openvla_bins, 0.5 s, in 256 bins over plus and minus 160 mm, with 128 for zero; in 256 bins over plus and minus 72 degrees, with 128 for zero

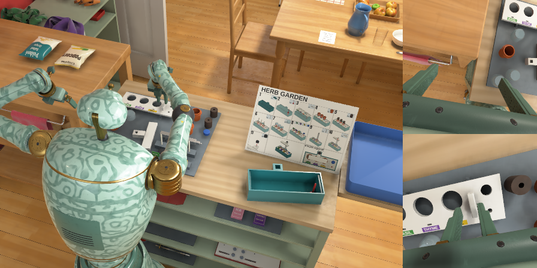R -187 -162 1988, 2 58 81, 95 24 -19, 28. L -588 -134 1745, 12 33 94, 95 24 -21, 110. Base. Camera 1391, 2 -70 -72

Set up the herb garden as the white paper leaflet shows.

133 135 138 129 129 128 64 128 128 128 128 128 128 255 128 128 128
